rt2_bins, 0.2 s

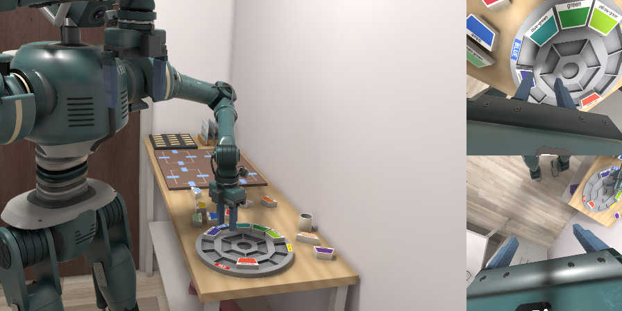R 336 -105 503, 0 0 -100, 0 100 0, 110. L 291 313 66, 6 3 -100, 96 -27 5, 42. Base. Camera 940 -722 683, -50 81 -32, 83 55 7

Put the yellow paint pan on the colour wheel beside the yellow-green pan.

0 128 128 128 128 128 128 0 91 153 128 125 130 179 157 128 128 128
